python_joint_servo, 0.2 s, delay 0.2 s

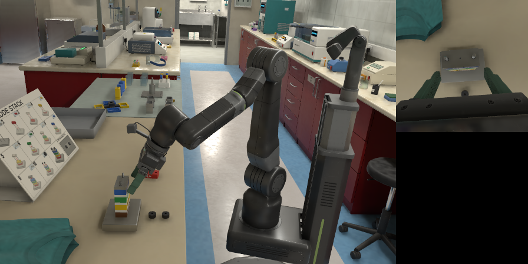R joints -56 16 93 -25 50 52, 440 333 128, 48 14 -87, 28 -96 0, 84. Torso joints 252. Base. Camera 65 1204 664, 20 -91 -37, -97 -23 4
arm.servo_j([-0.979, 0.275, 1.624, -0.429, 0.872, 0.916])
arm.gripper.move(0.084)
torso.move(0.252)
base.move(0.000, 0.000, 0.000)

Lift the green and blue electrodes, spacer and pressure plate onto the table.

arm.servo_j([-0.929, 0.367, 1.595, -0.433, 0.796, 0.894])
